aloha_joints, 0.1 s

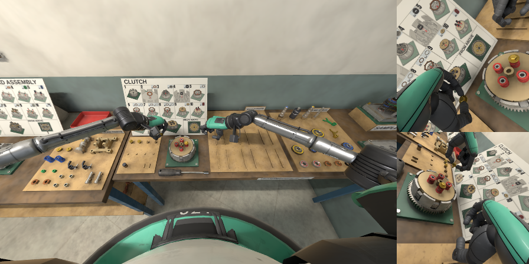R joints 44 47 -67 95 80 -37 -30, 468 -78 72, 8 16 -98, 46 87 18, 14, tips 17 26 106, 17 68 108, 6 43 74, -10 40 66, -21 39 60. L joints 57 56 -80 106 50 -44 28, 474 153 88, -1 1 -100, -86 51 1, 5, tips 18 -32 106, 18 -60 108, 6 -44 64, -10 -42 57, -22 -41 52. Torso joints 410. Base. Head -3 51. Camera 80 -4 594, 62 -3 -78, -5 -100 0
[0.988, 0.976, -1.395, 1.845, 0.876, -0.775, 0.494, 0.05, 0.018, -0.032, 0.106, 0.018, -0.060, 0.108, 0.006, -0.044, 0.064, -0.010, -0.042, 0.057, -0.022, -0.041, 0.052, 0.766, 0.817, -1.163, 1.666, 1.405, -0.638, -0.523, 0.15, 0.017, 0.026, 0.106, 0.017, 0.068, 0.108, 0.006, 0.043, 0.074, -0.010, 0.040, 0.066, -0.021, 0.039, 0.060, 0.410, 0.000, 0.000, 0.000, -0.051, 0.888]

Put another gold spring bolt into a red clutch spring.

[0.945, 0.862, -1.366, 1.907, 0.655, -0.933, 0.785, 0.00, 0.017, -0.034, 0.104, 0.019, -0.055, 0.106, 0.006, -0.044, 0.064, -0.010, -0.041, 0.058, -0.021, -0.041, 0.052, 0.766, 0.817, -1.163, 1.666, 1.406, -0.637, -0.524, 0.15, 0.017, 0.026, 0.106, 0.017, 0.068, 0.108, 0.006, 0.044, 0.074, -0.010, 0.040, 0.066, -0.021, 0.039, 0.060, 0.410, 0.000, 0.000, 0.000, -0.053, 0.886]
